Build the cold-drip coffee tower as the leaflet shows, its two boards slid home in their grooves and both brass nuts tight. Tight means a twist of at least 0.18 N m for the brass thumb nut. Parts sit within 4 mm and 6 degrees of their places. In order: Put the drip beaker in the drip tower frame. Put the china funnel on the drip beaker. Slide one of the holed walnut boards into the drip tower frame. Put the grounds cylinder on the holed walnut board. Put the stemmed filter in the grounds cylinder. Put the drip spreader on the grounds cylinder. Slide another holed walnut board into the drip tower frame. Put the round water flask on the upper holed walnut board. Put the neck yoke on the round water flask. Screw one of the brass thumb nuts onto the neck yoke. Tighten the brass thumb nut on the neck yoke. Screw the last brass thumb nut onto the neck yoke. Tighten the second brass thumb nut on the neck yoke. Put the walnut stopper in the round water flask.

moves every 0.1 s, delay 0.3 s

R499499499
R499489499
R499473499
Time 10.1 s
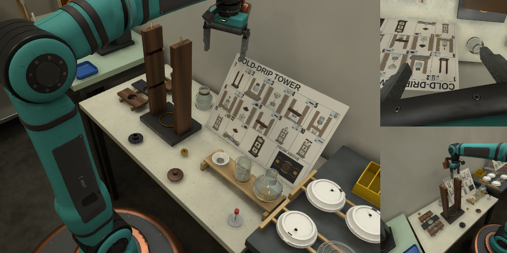C542 R526619466500600500413500549110

R499454500
R499441500
R499434500
R499431499
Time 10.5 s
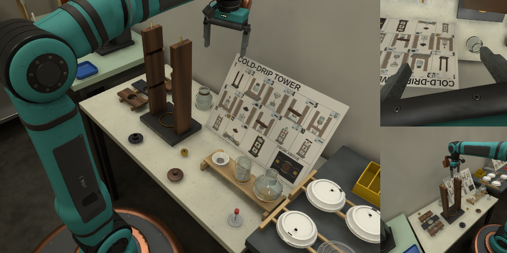C542 R526614466500600500413500549110

R499436499
R499446499
R499463499
R499480499
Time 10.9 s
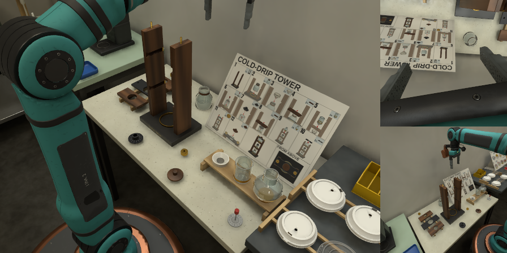C542 R526591466500600500413500549110

R499492499
hold
hold
hold
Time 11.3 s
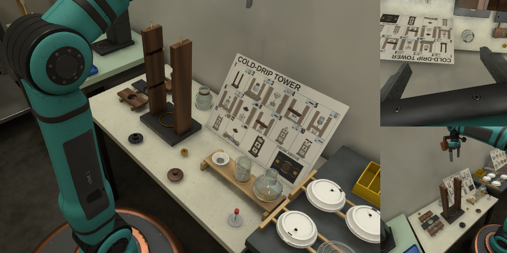C542 R526580466500600500413500549110

hold
hold
R498498499
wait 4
B497502500
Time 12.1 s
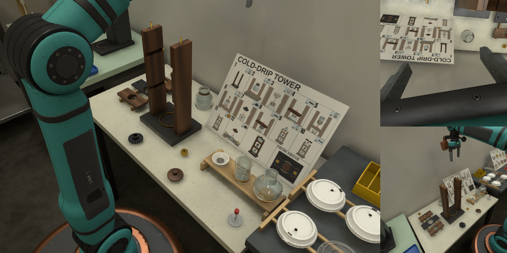C542 R526579466500600500413500549110

B489508500
R498498498 B478517500
B467525501
B459531501
B454535501
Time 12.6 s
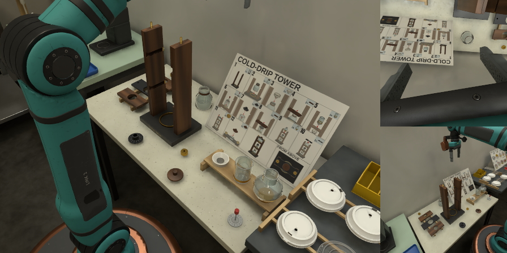C542 R523580465500600500413500549110

B451537501
B451538501
B454536500
B459531500
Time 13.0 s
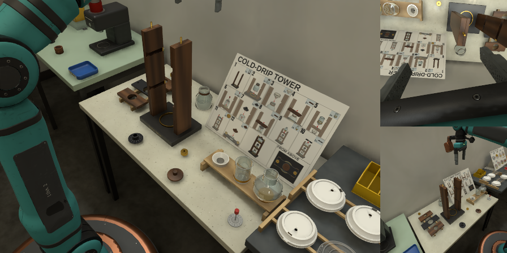C542 R501579456500600500413500549110

B467525501
B477518501
B488509500
hold
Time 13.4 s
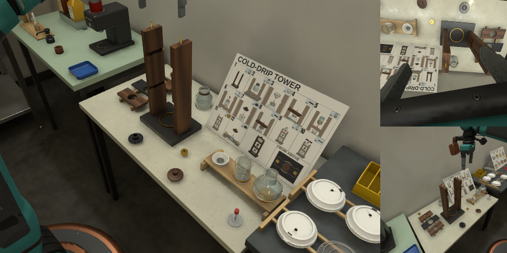C542 R479579447500600500413500549110

hold
hold
hold
hold
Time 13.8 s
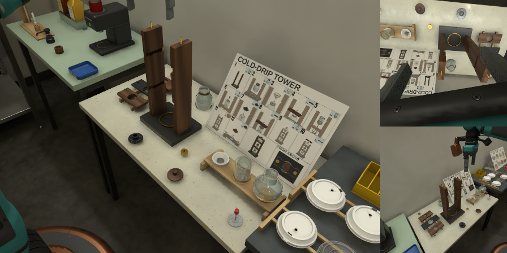C542 R474579445500600500413500549110

hold
R501500501
R508508508501503500500
R518517518502506501497
R530527528502510501500
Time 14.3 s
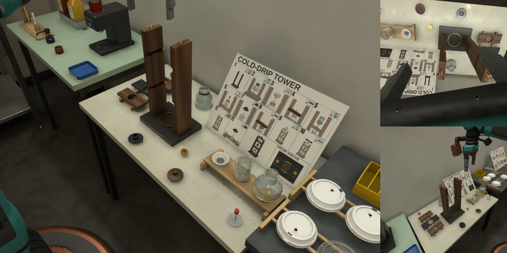C542 R474579444500600500413500549110

R537533533502512500488
R540536536501514499500
R540537536500514498488
R538539536498514497500
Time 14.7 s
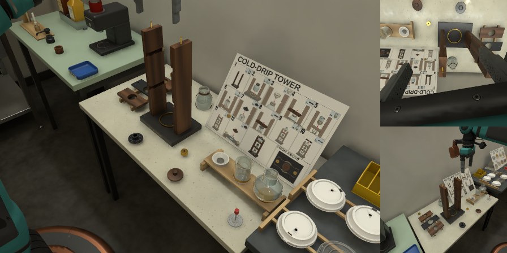C542 R480584450499600502416498554107

R536542536497514496490
R533545536498514496500
R530547536498514496492
R526549535499514496500
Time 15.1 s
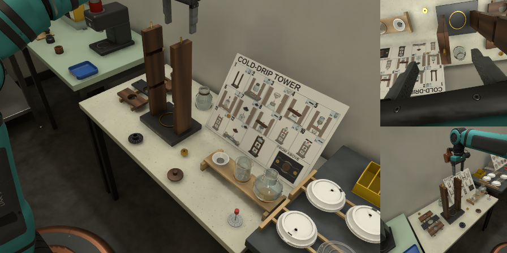C542 R494598463501600501427500568085

R521551535500513495500
R517554534501512495500
R514556533502511495500
R511557531503510495500
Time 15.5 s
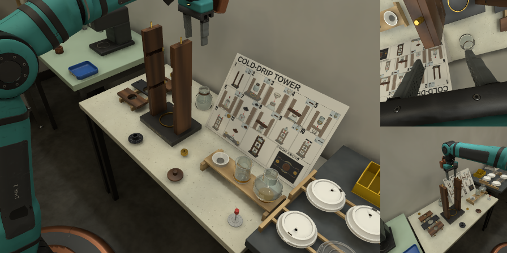C542 R506615476505600498440505580067

R508558531504510495500
R504558530505509494500
R502559530505509494500
R500560528506508494500
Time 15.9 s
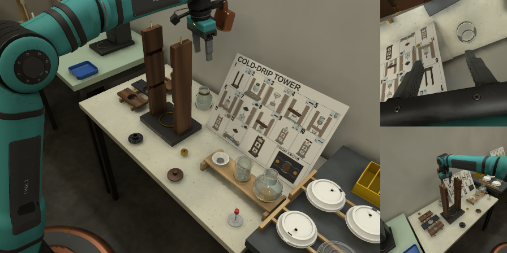C542 R511635488510599498452507588067

R499558527507507494500
R498551524506506494500
R498540518505505495500
R498524511
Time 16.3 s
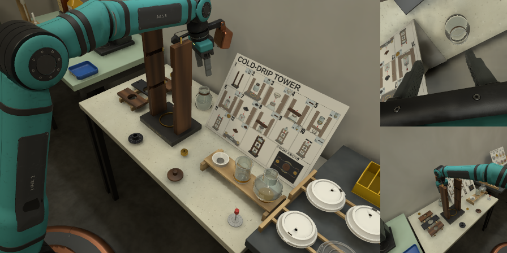C542 R513656499517599502463504593067

hold
R499501501501500499500
hold
hold
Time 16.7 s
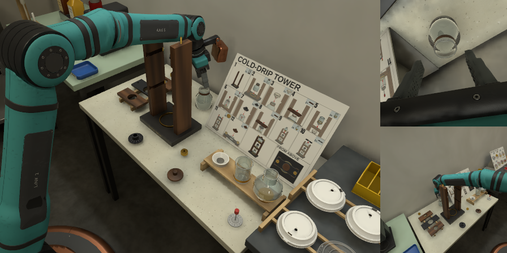C542 R512672506522597506469501595067

R501508500
R503517501
R504523501
R505523501
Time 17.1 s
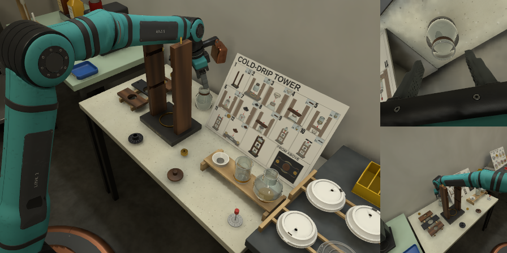C542 R512673507523597507469500595067

R504518501501500500500
R503514501
hold
hold
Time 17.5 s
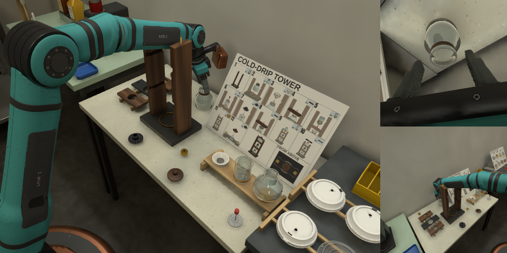C542 R514680507523597507469500595067

R499499499
R499499499
hold
R499499500500500500460
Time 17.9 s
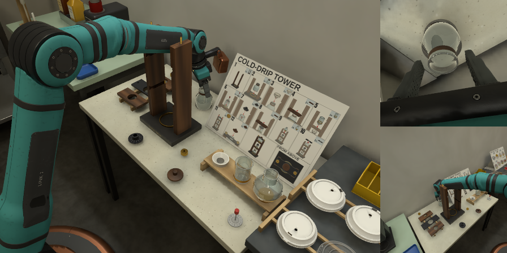C542 R515684508523597508469500595067

R499499500500500500460
R499498500500500500460
R499498499500500500490
R499498499500500500490
R499498499500500500490
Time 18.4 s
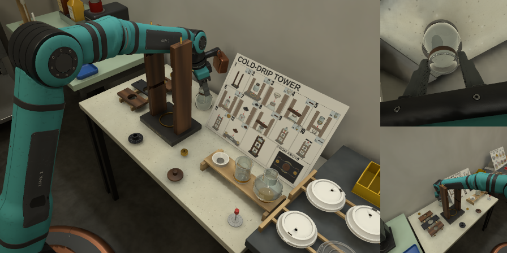C542 R515684508523597508469500595043

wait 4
R499485499
R499470498
R498451496500499500500
R497439494
R496433493500498500500
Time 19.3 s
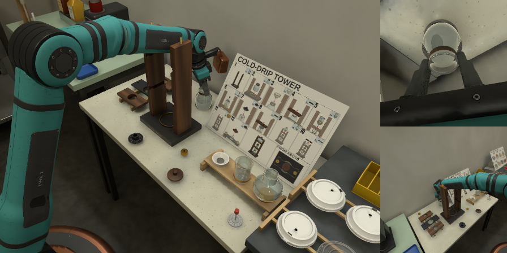C542 R515683507523597508469500595043

R496430492
R495431492500498500500
R494431491
R491432489500498500500
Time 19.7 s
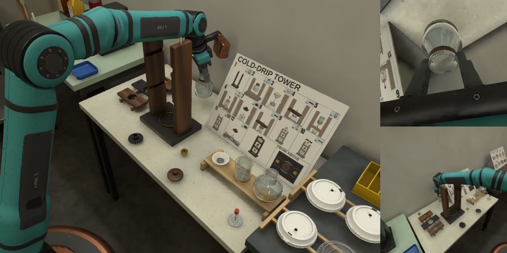C542 R514664506523597508468500595043

R489432487
R486432485500498500500
R484434483500498500500
R481436481500497500500
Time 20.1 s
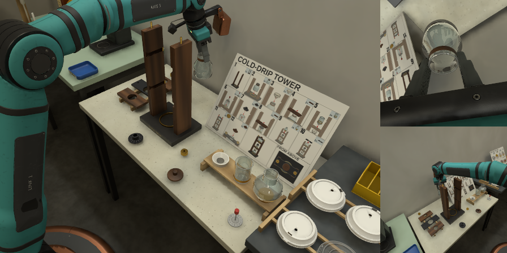C542 R512640503522597509466500594043

R477438479
R473441476500497500500
R468444473500497500500
R463451469500496500500
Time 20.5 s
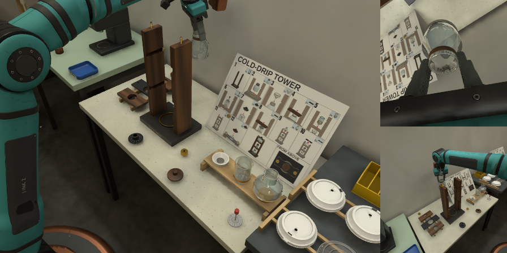C542 R507617497522597509463500593043

R457461465500496500500
R452478462500494500500
R450494460500493500500
R450512461500493500500
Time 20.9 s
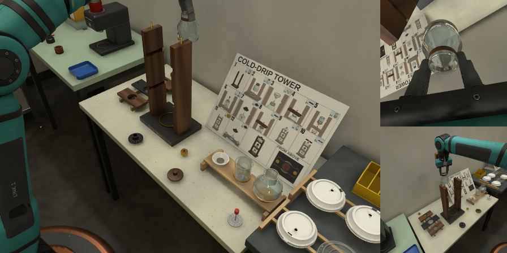C542 R497598488522597510460499591043

R453526464500493500500
R460541470499493500500
R469552477499492500500
R479560484500492501500
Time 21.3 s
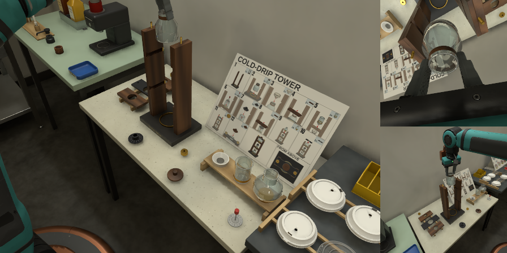C542 R480594474521597512453499588043

R486564490500493501500
R493565494500493500500
R498566498500494500500
R502566501500494500500
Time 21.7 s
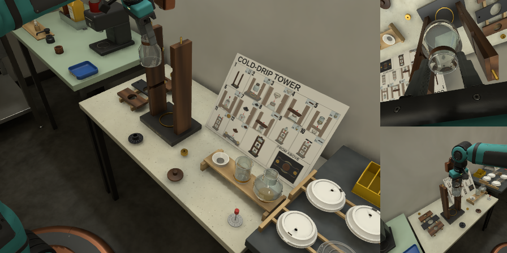C542 R468611466520597513445500583043

R506566504501494500500
R509564507500494500500
R512562509500494500500
R515553512
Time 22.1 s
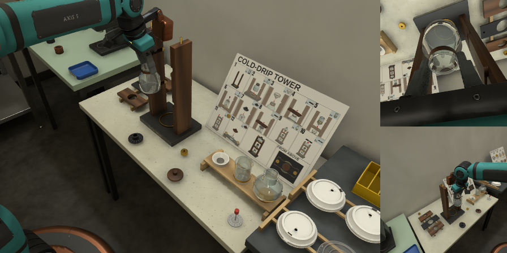C542 R467635465519597515438500579043

R517544514
R519534516501499500500
R519529516
R518525516
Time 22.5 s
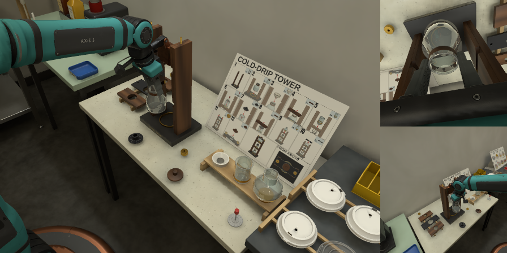C542 R471658468518597516433500574043

R517522515
R511514510
hold
hold
